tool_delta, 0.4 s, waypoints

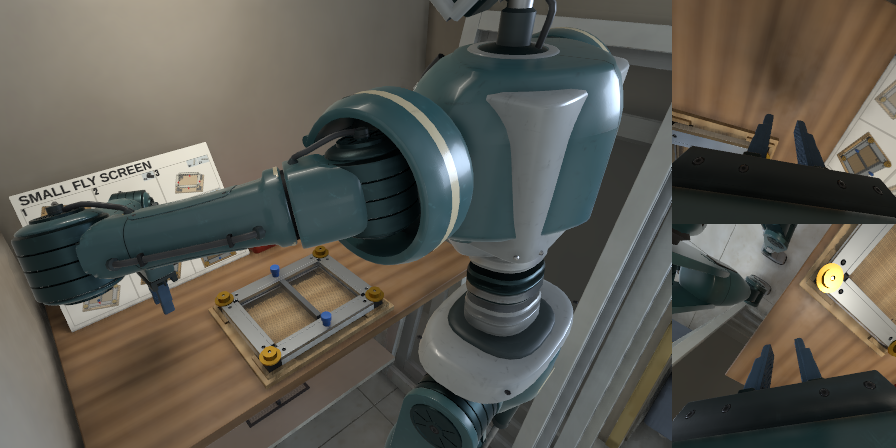R 146 550 745, -1 100 0, -100 -1 3, 30. L -358 565 618, 0 100 0, -69 0 72, 30. Base. Camera 1479, -2 54 84, 100 4 0

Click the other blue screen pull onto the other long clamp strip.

R499498500501500500500 L500500500500500500500
